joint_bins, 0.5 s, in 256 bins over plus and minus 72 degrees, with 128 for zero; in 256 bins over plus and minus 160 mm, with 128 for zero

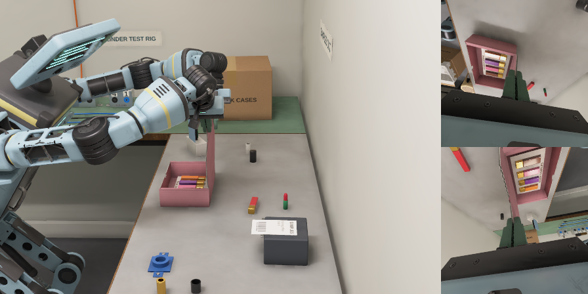R joints 133 20 -73 55 113 -88 -49, 654 -76 245, 3 58 -82, -100 1 -3, 2. L joints 133 22 -82 56 107 -93 -53, 658 137 177, 0 -32 -95, 100 0 0, 2. Torso joints 309. Base. Camera 794 -1712 818, -6 93 -36, 100 5 -2

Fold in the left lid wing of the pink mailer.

125 155 123 189 95 171 140 1 128 128 128 128 128 128 128 0 128 128 128 128
